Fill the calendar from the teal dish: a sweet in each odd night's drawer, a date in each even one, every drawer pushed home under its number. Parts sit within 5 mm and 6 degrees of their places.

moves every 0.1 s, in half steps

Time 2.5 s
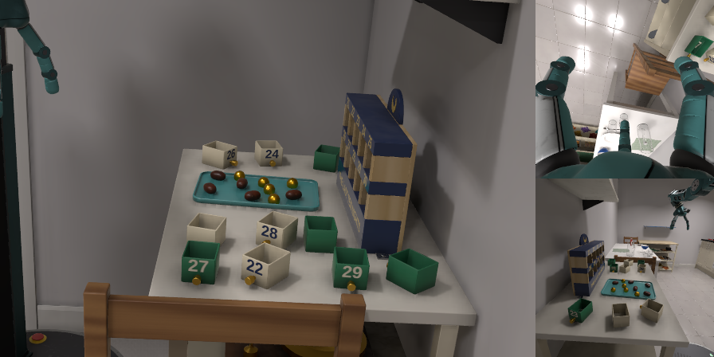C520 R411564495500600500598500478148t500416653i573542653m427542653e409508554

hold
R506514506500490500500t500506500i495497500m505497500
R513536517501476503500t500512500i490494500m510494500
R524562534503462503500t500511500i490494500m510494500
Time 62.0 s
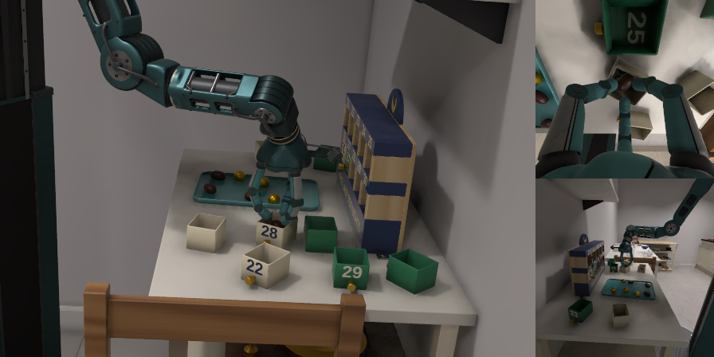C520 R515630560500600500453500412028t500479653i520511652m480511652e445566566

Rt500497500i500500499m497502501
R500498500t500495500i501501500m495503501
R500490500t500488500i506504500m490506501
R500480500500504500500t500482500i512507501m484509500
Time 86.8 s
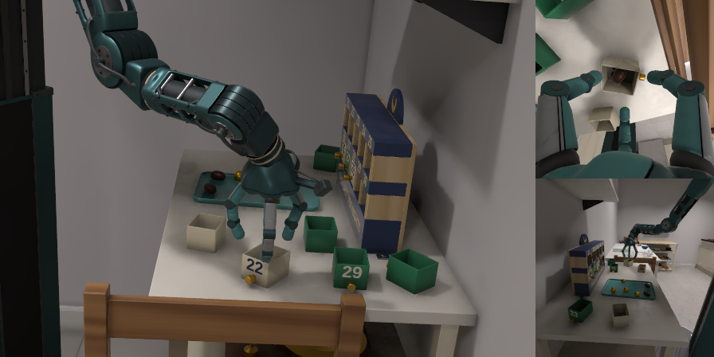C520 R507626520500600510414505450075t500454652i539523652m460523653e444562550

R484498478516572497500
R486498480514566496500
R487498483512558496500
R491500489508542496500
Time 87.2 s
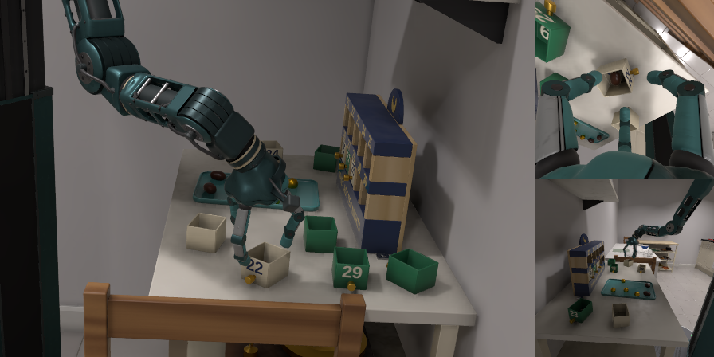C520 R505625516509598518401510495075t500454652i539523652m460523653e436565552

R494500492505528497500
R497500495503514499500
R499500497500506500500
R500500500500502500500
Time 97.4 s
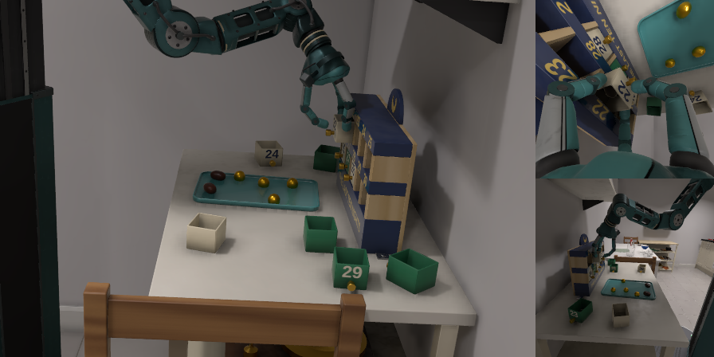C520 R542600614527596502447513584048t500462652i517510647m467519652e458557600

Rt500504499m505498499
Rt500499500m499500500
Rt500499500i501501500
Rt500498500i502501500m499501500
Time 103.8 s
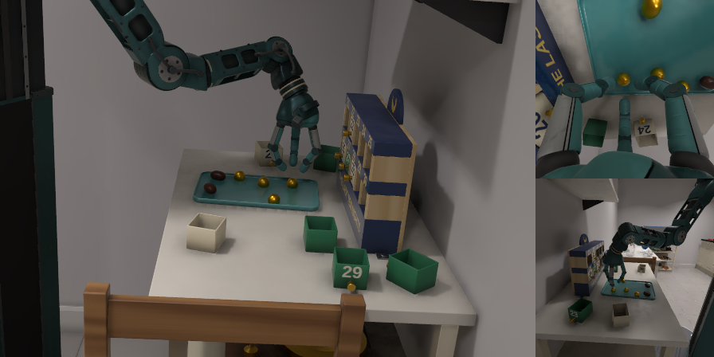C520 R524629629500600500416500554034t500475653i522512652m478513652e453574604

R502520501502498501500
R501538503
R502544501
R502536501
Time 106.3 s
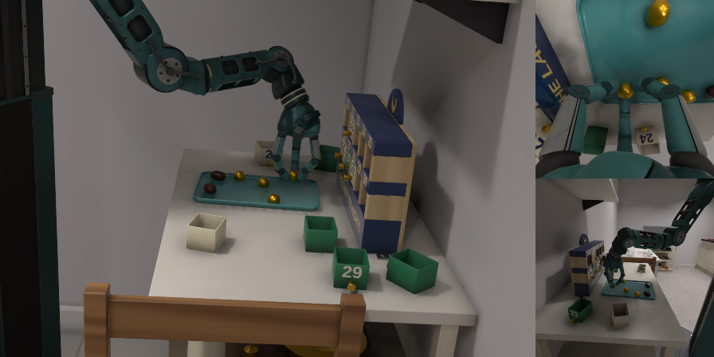C520 R525633624500600500416500554022t500482652i517510652m483510652e453575602

R521474387500506500500
R523480375500506500500i494497498
R524482373500506500500
R525484371498506499500
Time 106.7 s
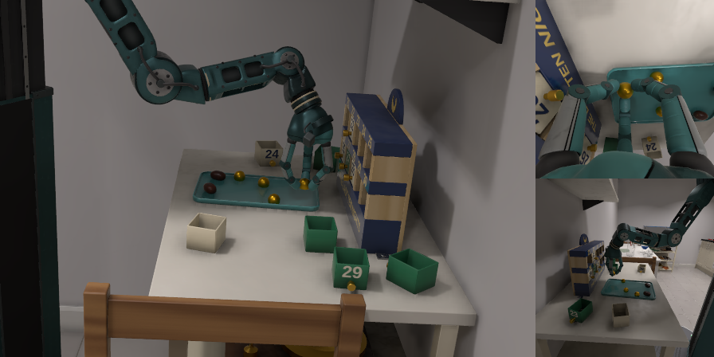C520 R530629599500600501418500558022t500482652i517510652m483510652e452578592

R527486372498506499500
R526488374498506499500m507496497
R527486372500506500500i494496497
R527486372500506500500t500506498
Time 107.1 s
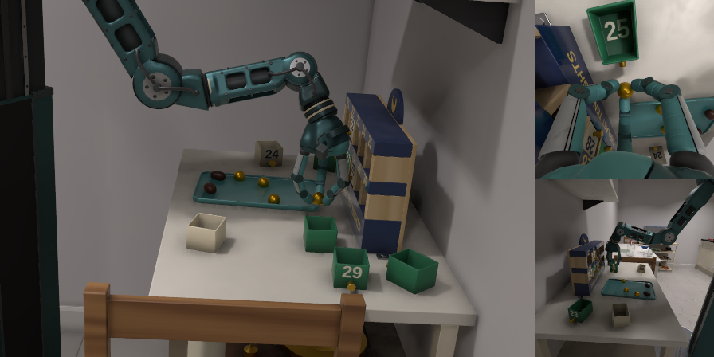C520 R535626572500600501421500561021t500482652i517510652m483510652e455577582

R529488372498506499500
R528490374498506499500
R532490376498506499500
R532492376498506499500
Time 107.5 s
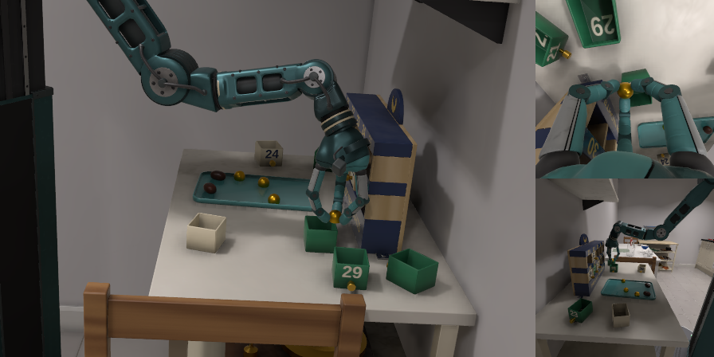C520 R541624546500600500424500564021t500482652i517510652m483510652e461572571

R530498386500506500500
R525502401500506500500
R519504426
R512504451
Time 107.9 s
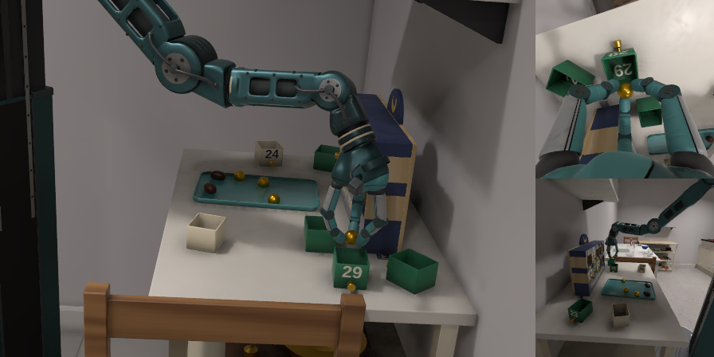C520 R545625528499600500426499567021t500482652i517510652m483510652e469564560

R506502477
R503500492
hold
hold
R500500500
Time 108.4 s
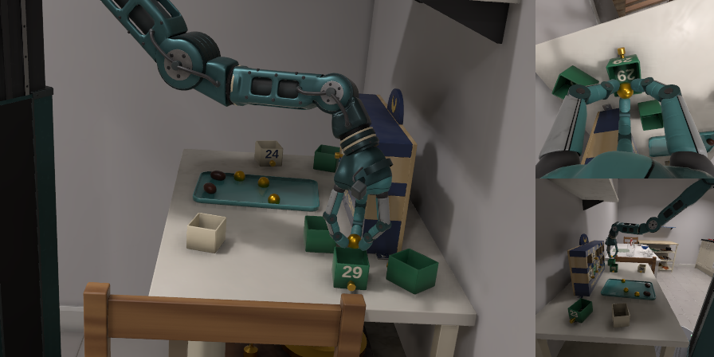C520 R546625526500600500426500567021t500482652i517510652m483510652e471562559

hold
hold
R497516501
R496532501
R496532501
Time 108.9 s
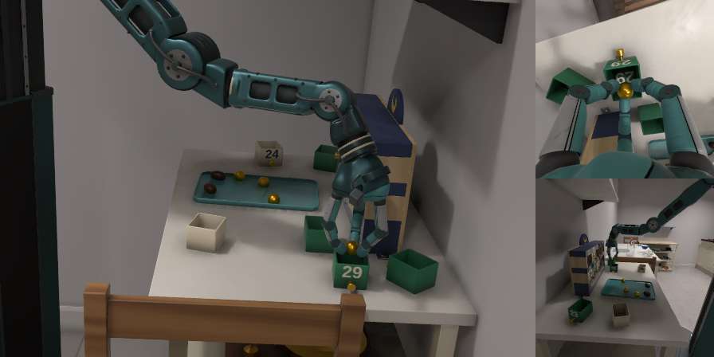C520 R545629526500600500426500567021t500482652i517510652m483510652e471562559

R499518497t500504498i495497498m505496498
Rt500501499i498499499m502499499
R500502500t500499500i501500500m499500500
Rt500499500i501501500m499501500
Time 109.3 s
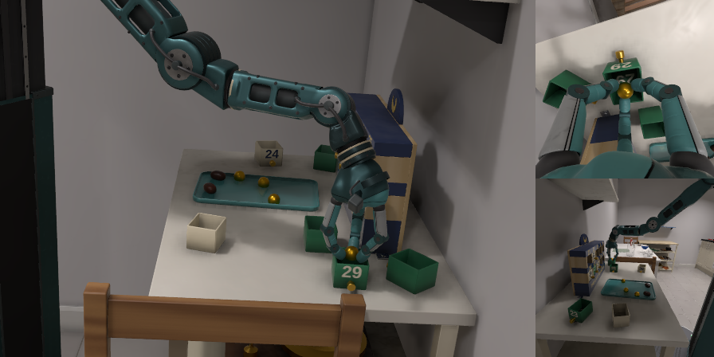C520 R545631526500600500426500567024t500481653i518510652m482511653e471562558

Rt500498500i502501500m498501500
Rt500498500i502501500m498501500
Rt500498500i502501500
Ri503502500
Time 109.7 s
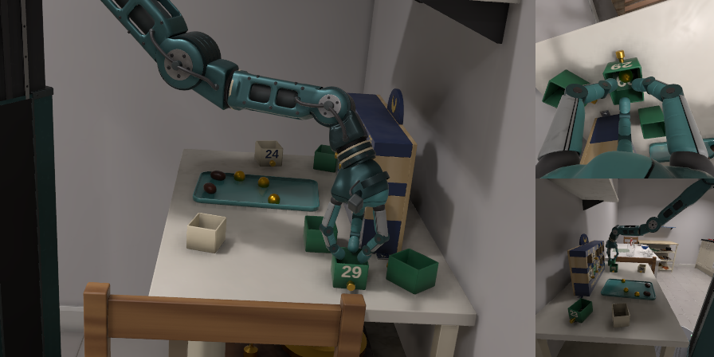C520 R545631526500600500426500567027t500479653i518511652m480511652e471562558

R500498500t500498500i504502501m498501500
R500488500t500490500i510506501m492504500
R499480502t500485500i516509500m488507500
R499478508501496498500t500483500i517510500m486508500
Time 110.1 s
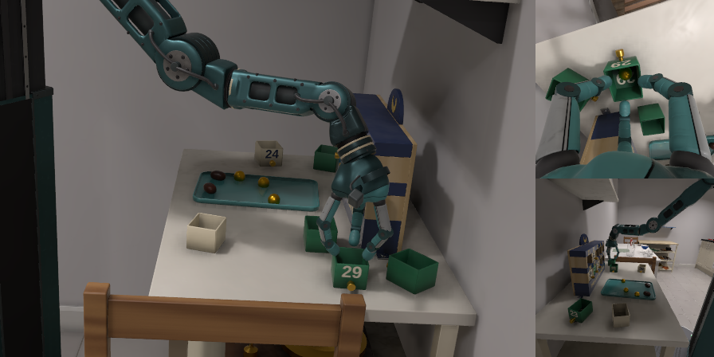C520 R545628526500600500426500567051t500466653i530518652m471516652e470562559

R501484517500490500500t500485500i513507500m487508500
R501488523500484500500i506504500
R500490525500484500500
R501490523500486500500
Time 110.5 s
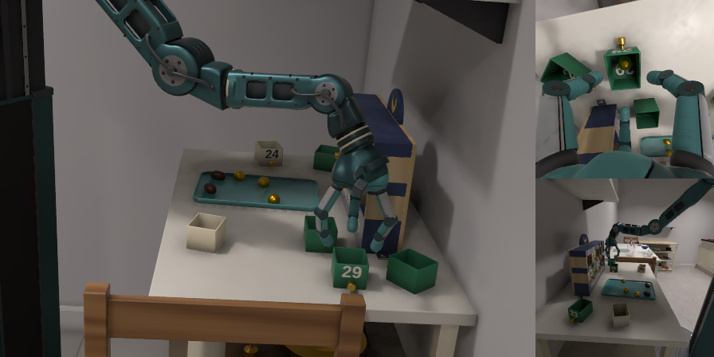C520 R545625530500600500419500559073t500455653i539523652m461522652e468565561

R501490522500488500500
R501494517500490500500
R501498511500492500500
R500498506
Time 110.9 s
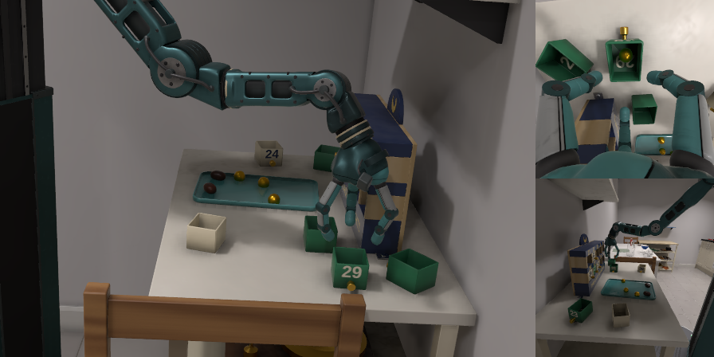C520 R546624533500600500415500553074t500455653i539523652m461523652e467566562

hold
hold
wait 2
R498518499502498501500
R496538499502496501500
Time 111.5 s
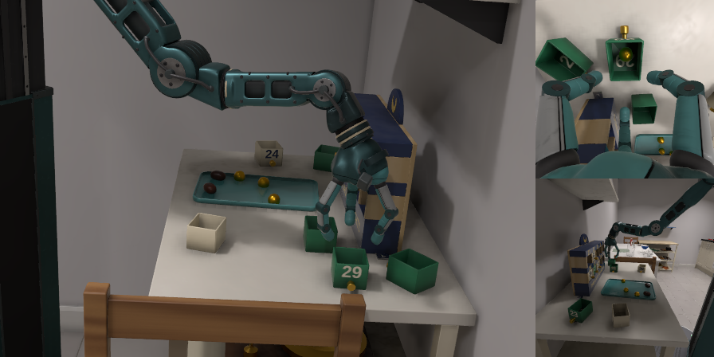C520 R545625534500600500415500553074t500455653i539523652m461523652e467566562

R498544499
R500538500
R500526500
R500516500
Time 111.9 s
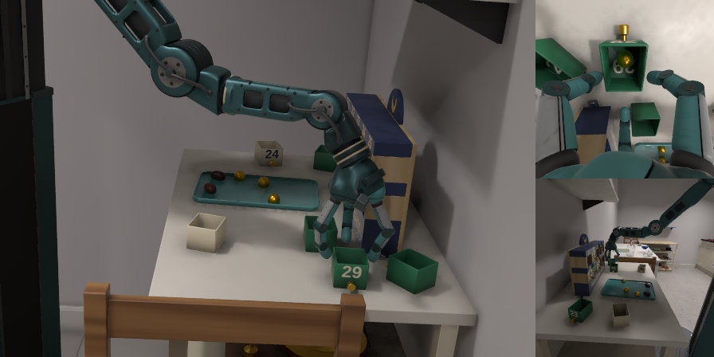C520 R545633534500600501414499552074t500455653i539523652m461523652e467566562

R500506500
hold
hold
Rt500506500i495497500m505497500
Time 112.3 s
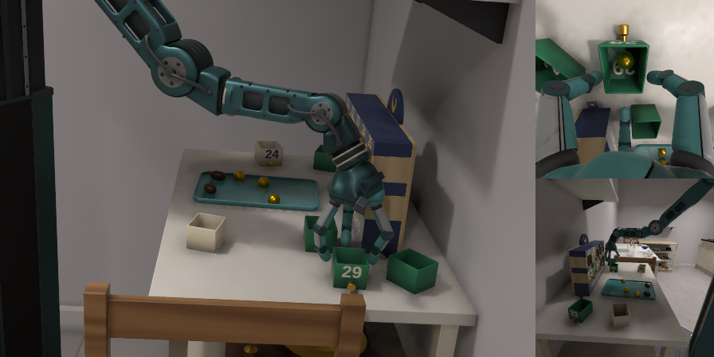C520 R545634534500600501414500552074t500455653i539523652m461523652e467566562

Rt500511500i491495500m509495500
Rt500504499i495497499m505497499
Rt500508498i489494497m511494497
Rt500512496i483490494m514492495
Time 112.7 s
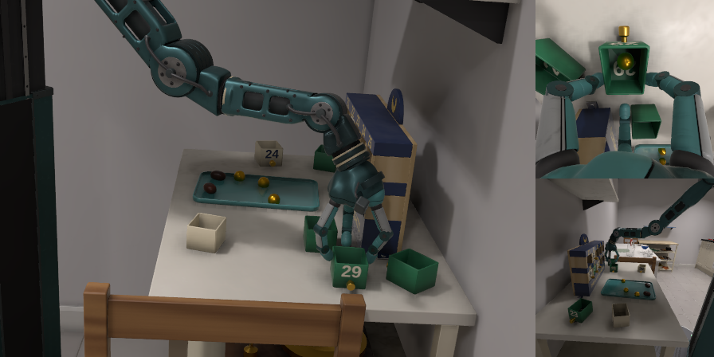C520 R545634534500600501414500552057t500460652i534520652m472516651e467566562

Rt500514496m513492496
R500492500t500515496i483490495m509495497
R500478500
R494460517500510500500m502499500
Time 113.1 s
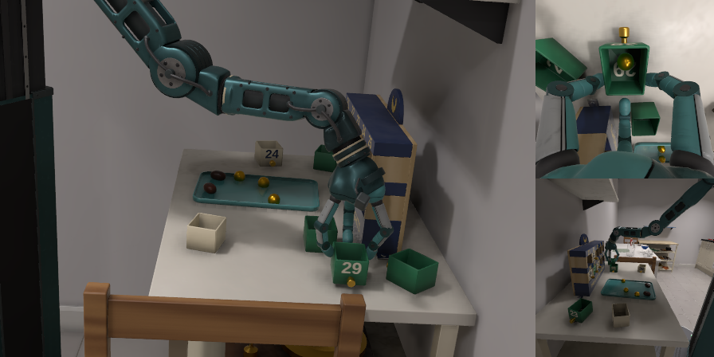C520 R545631534500600501415500552048t500462652i534519652m483510647e467566562

R479446548497526501500
R467442580497540501500
R458444600497548501500
R454456611497552501500
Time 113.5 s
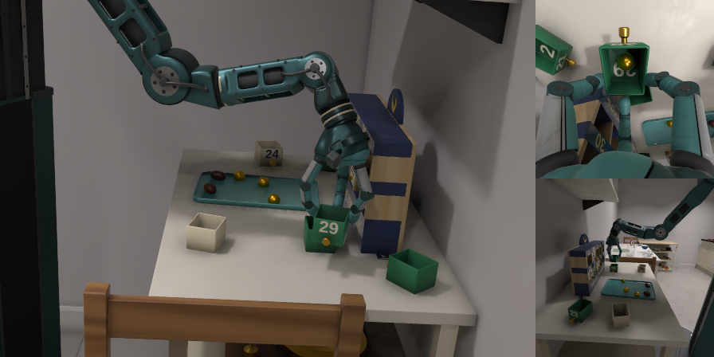C520 R538620550500600499433501574048t500462652i534519652m483510648e462572571

R452474617499552502500
R451494619499554502500
R452514617499554504500
R458534606499550504500
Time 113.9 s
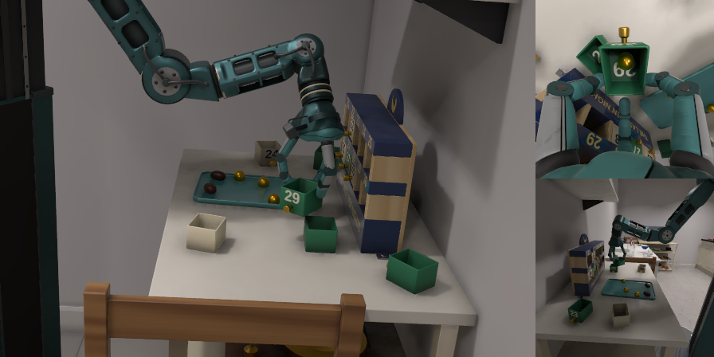C520 R528620574499600498465501594048t500462652i534519652m483510648e458575583

R466554588499542504500
R476556564499534502500
R486544540499524502500
R493526521502514501500
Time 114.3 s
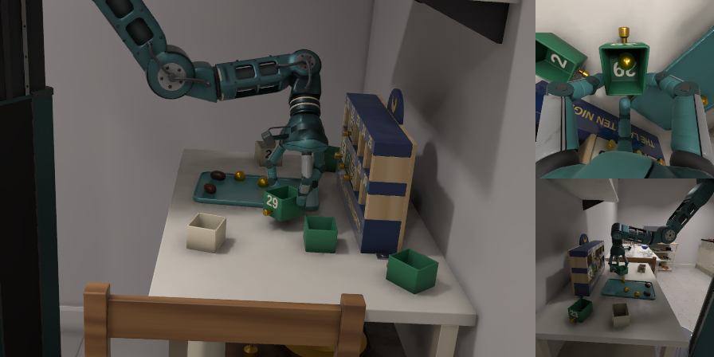C520 R524630586498600498486502599048t500462652i534519652m483510648e458574589

R497514509
hold
R499502502499500502500
hold
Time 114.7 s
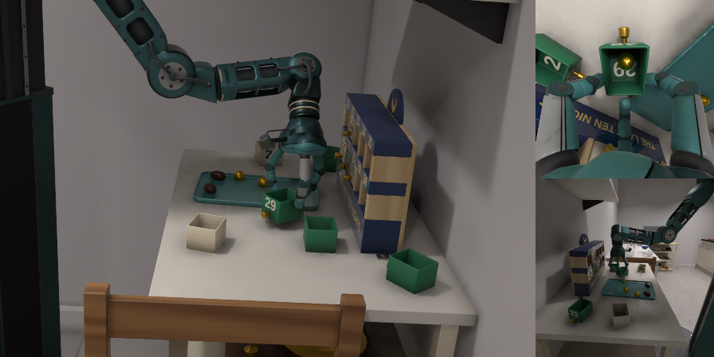C520 R524631587497600498487501599048t500462652i534519652m483510648e459574590

R500498500500500500500
hold
hold
hold
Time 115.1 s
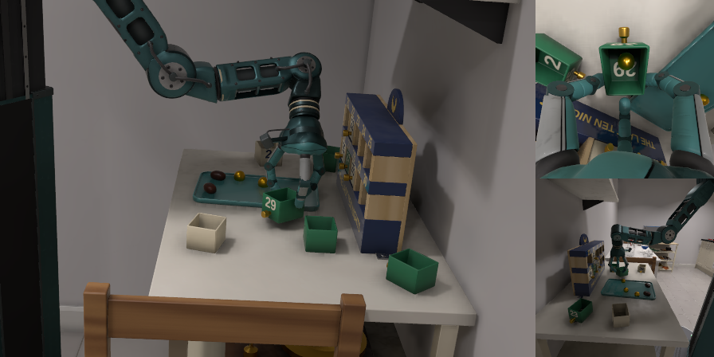C520 R524631587497600498487501599048t500462652i534519652m483510648e459574590

R500512500498502499500
R501522498497504501500
R501522498
R500512500t500511498i487492497
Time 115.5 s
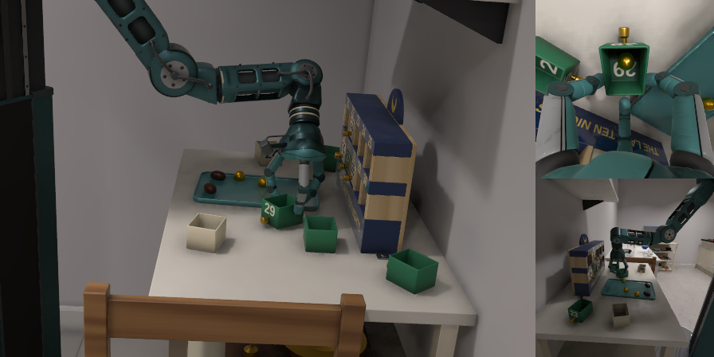C520 R524634586497600497489502599048t500462652i534519652m483510648e460573590

R500504500t500504499i495497499
Rt500499500i501500500
Rt500499500m499501500
Rt500499500i501501500m498501500
Rt500498500i502501500m497502500
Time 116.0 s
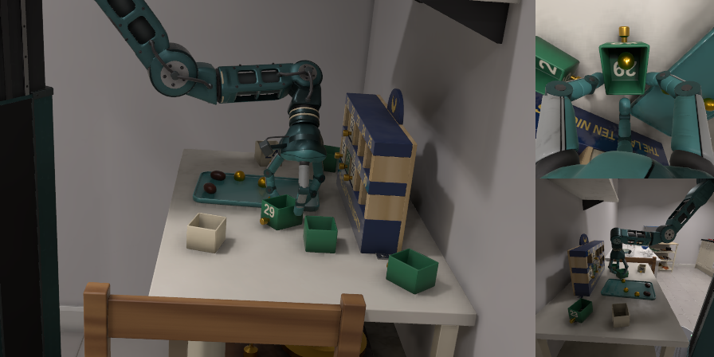C520 R524635586497600497489502599052t500459652i536521652m482510648e460573590

Rt500494500i505503500m492505502
R500500500t500493500i506503500m484509504
Rt500496500i503502500m484509504
Rt500501500i500500501m488507502
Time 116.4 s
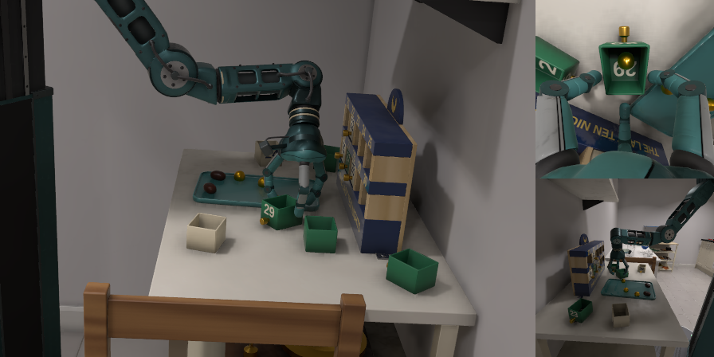C520 R524635586497600497489502599070t500453652i540523652m468518651e460573590

Rt500502500i499499500m493504501
R500490500
R500478500
R500462500
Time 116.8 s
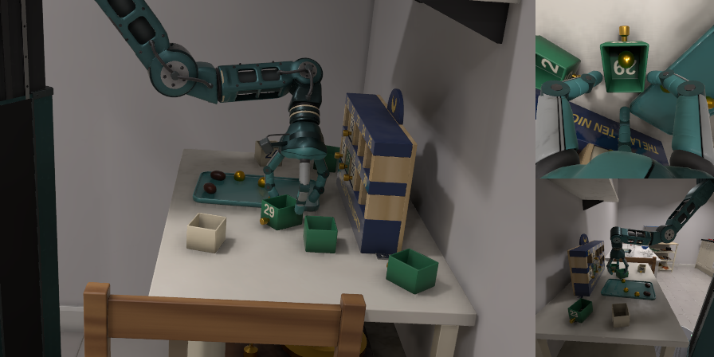C520 R524633586497600497489502599073t500455652i539523652m462522652e459573590

R498454499501496498500
R492464493499480496500
R481484487499460491500
R474496483498446487500
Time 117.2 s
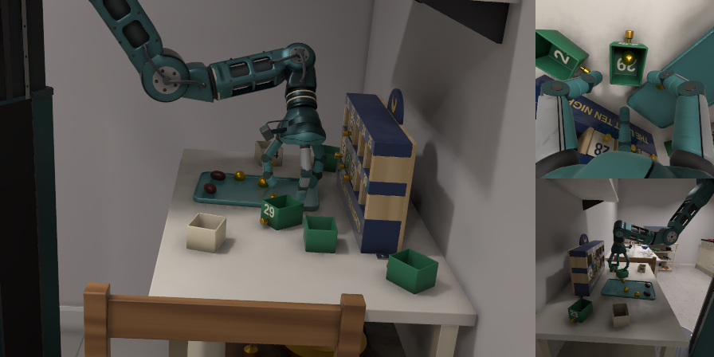C520 R523626585501600497475503597073t500455652i539523652m462522652e454577589

R469498479499440485500
R468498476501438485500
R470498477503438486500
R470500477505438487500
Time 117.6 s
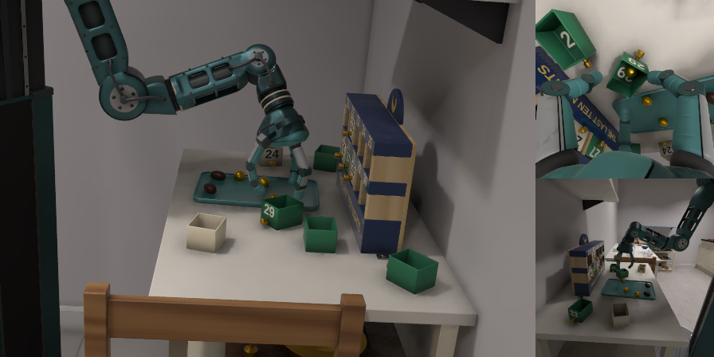C520 R517625581512599500437507578073t500455652i539523652m462522652e436585583

R470500475506440487500
R474500478506446489500
R479500482506454489500
R484502486504466493500
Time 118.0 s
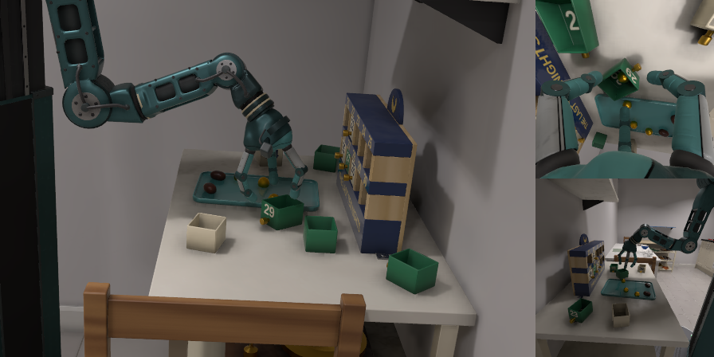C520 R511625577518598510413511549073t500455652i539523652m462522652e422588579

R489502490503478497500
R495500496503490499500
R498500499502496501500
hold
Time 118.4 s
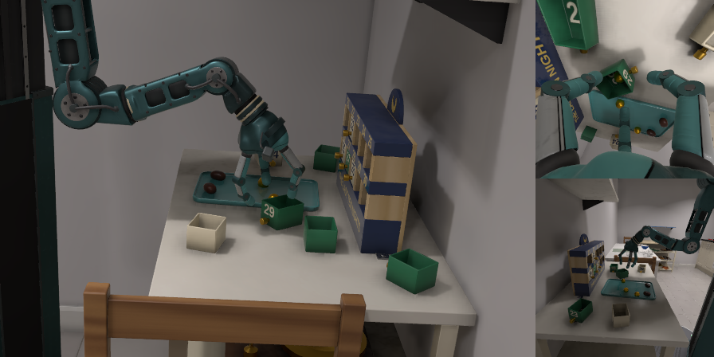C520 R510625576518597514409511539073t500455652i539523652m462522652e420588578

R500500500
hold
hold
R498520499
R498538499
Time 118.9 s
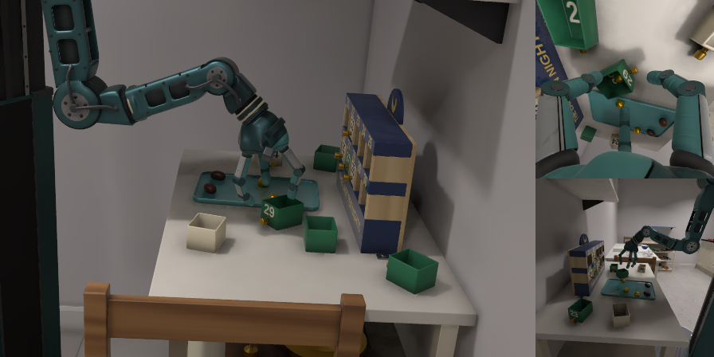C520 R510626576518597514409511539073t500455652i539523652m462522652e419588578

R498546499
R500538500
R500526500
R500516500
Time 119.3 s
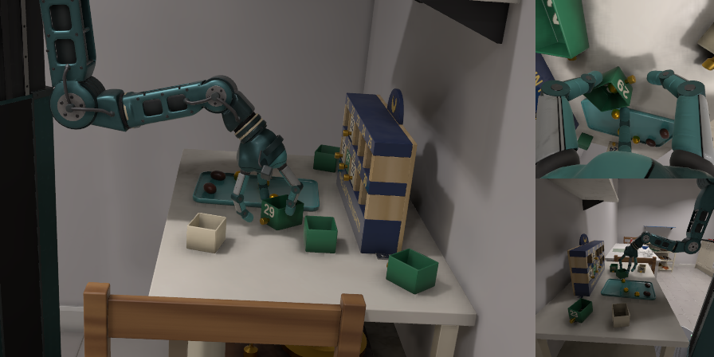C520 R510634576518597514409511539073t500455652i539523652m462522652e418589578

hold
R500502500
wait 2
Rt500505500i495497500m504498500
Rt500510500i491495500
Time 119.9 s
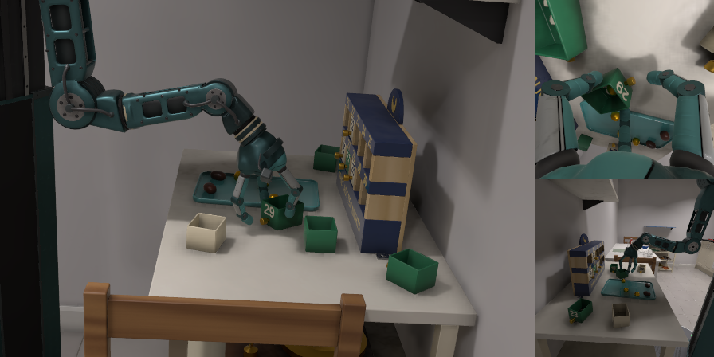C520 R510635576518597514409511539071t500456652i538522652m462522652e418589578

Rt500505500i495497500m504498500
Rt500499500i496498500m501500500
Rt500503499i498499499m504498499
Rt500509498i491495498m510494498
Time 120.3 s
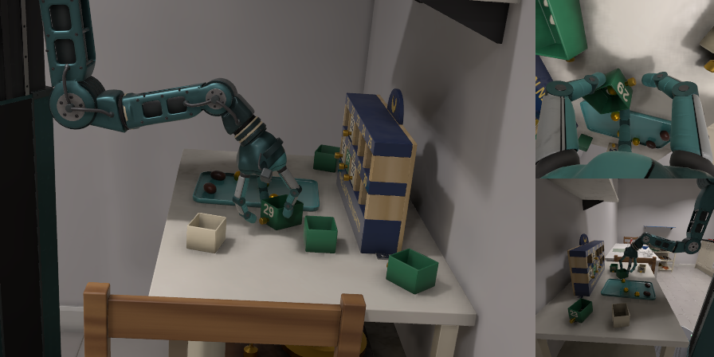C520 R510635576518597514409511539062t500460652i532518652m464521652e418589578

Rt500515497i486492496m516491496
Rt500514496i486492495m517490495
R500492500t500515496i490494496m518489494
R500478500i495497498
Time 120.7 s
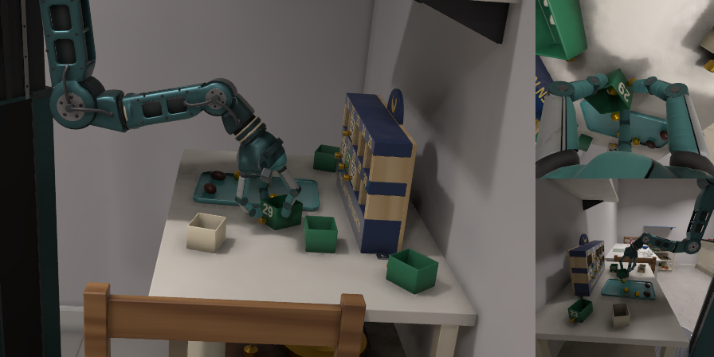C520 R510635576518597514409511539048t500463652i517510647m465520652e418589578

R512466502501510498500i499499500
R530462504503526492500m518489495
R548460508506542489500
R560458510506552487500
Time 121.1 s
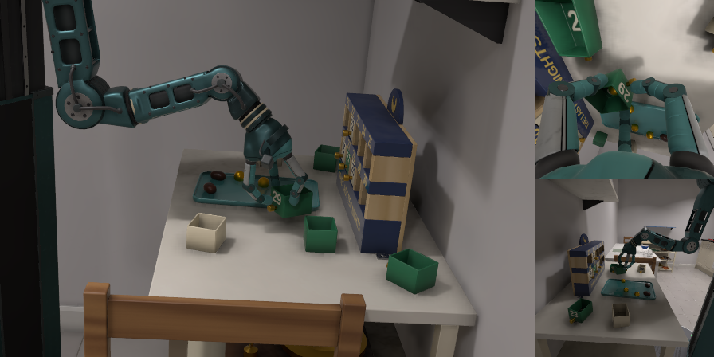C520 R515628576524596512417514554047t500463652i516509647m465520652e422588579

R566460512505554487500
R566464512502552488500
R554472510503542491500
R538480507503530492500
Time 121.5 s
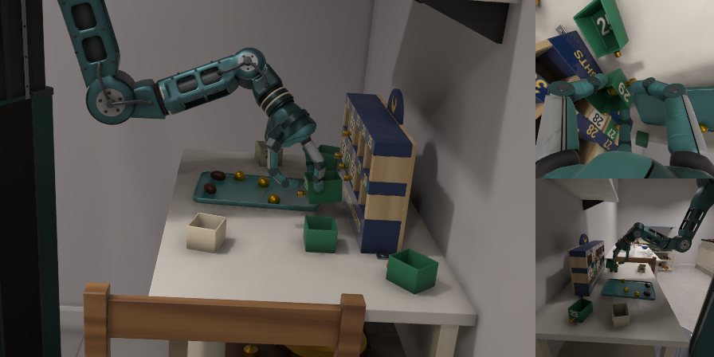C520 R528620578535594504442518580047t500463652i516509647m465520652e434586582

R522490503500518494500
R510494501499510497500
hold
hold
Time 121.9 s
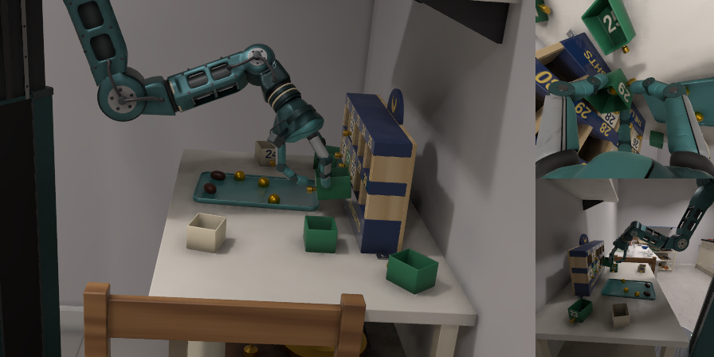C520 R531619579537593501450519584047t500463652i516509647m465520652e438585583

hold
hold
R506502496503494497500
R513504494504490495500
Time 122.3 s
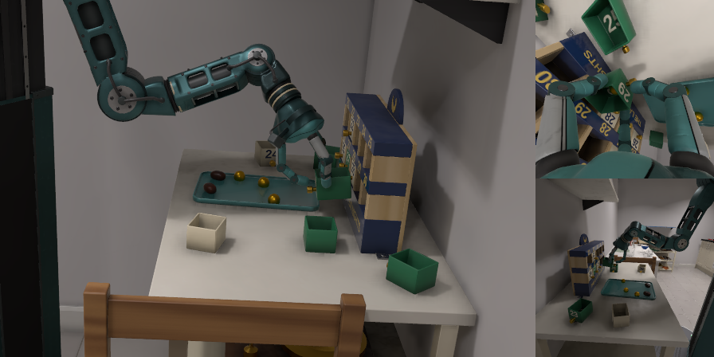C520 R532619579538593502449519584047t500463652i516509647m465520652e437585583

R518504496
R519504500
R515506501501500498500
R510508501
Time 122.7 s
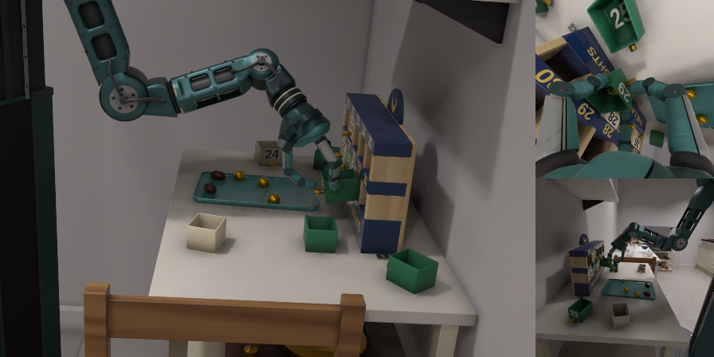C520 R535620578539592504447519582047t500463652i516509647m465520652e439584582

R510504501500500500500
R515496501501500504500
R523490501500500513500
R529486501499500521500
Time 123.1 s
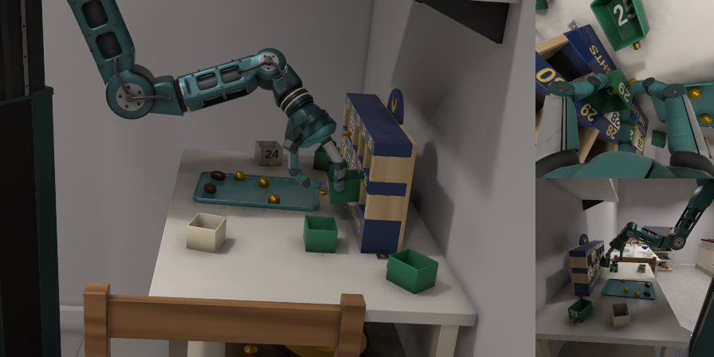C520 R538620578536593504446517583047t500463652i516509647m465520652e444582583

R534486501498500518500
R531492502500500513500
R519496500
hold
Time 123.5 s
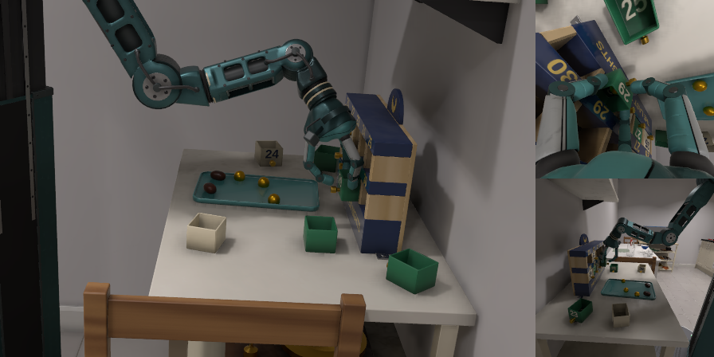C520 R544618579527596504445512582047t500463652i516509647m465520652e454577583

hold
hold
Rt500510498m514493497
Rt500503499m505497499
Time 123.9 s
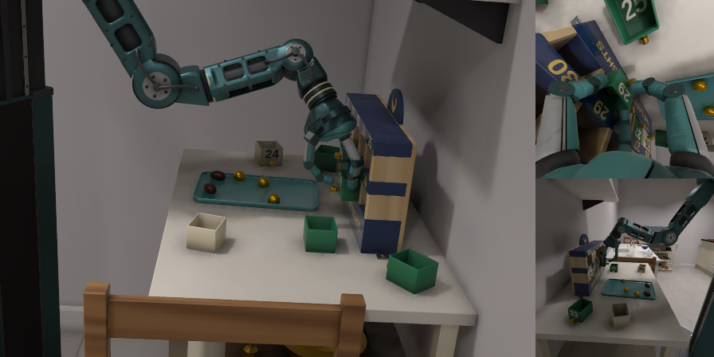C520 R543618579527596504445512582047t500463652i516509647m465520652e454577583

Rt500499500m499500500
Rt500499500i501501500
Rt500499500i502501500m499501500
Rt500498500i503502501m499501500
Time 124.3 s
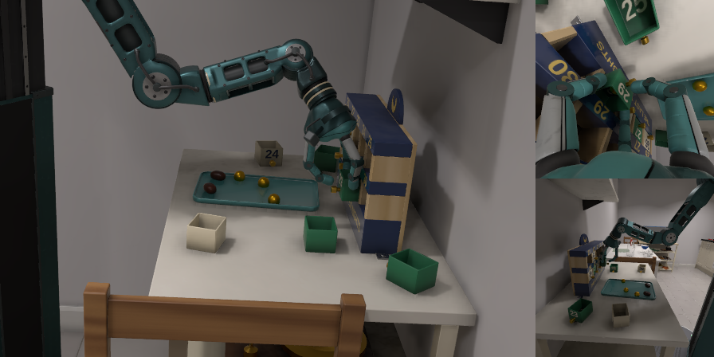C520 R543618578527596504445512582051t500461652i517510647m463521653e454577583

Rt500494500i508505502m496502500
Rt500493500i517510504m494504500
Rt500496500i517510504m496502500
Ri513508503m499500500
